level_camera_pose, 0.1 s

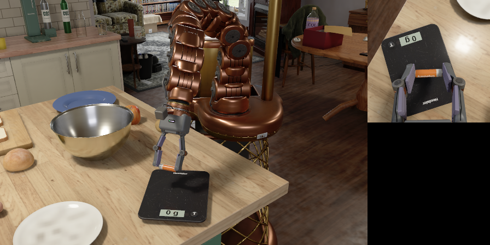R -51 488 787, -20 85 -49, -93 0 38, 49. Camera 586, -1 43 90, 100 2 0
R487622447480585451407500538049

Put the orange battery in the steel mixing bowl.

R479613453476585452411500545039
